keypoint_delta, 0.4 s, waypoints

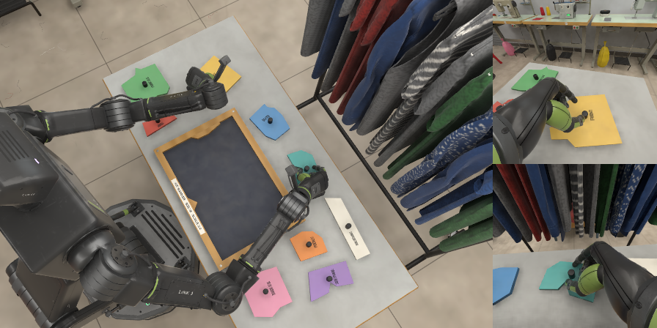R 196 1309 420, -14 76 64, 98 0 21, 17, tips 15 24 124, 15 69 126, 6 43 74, -10 40 66, -22 39 59. L -130 1274 735, 25 84 49, 89 0 -46, 17, tips 15 -24 124, 15 -69 126, 6 -43 74, -10 -40 66, -22 -39 60. Base. Camera 1336, 0 95 32, 100 0 0

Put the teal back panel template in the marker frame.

R500500500514499503486499497t500509500i501489500m500500500r500500499l501500499 L500500500496500502504500498t500500500i500500500m500500500r500500499l500500499 B500500500
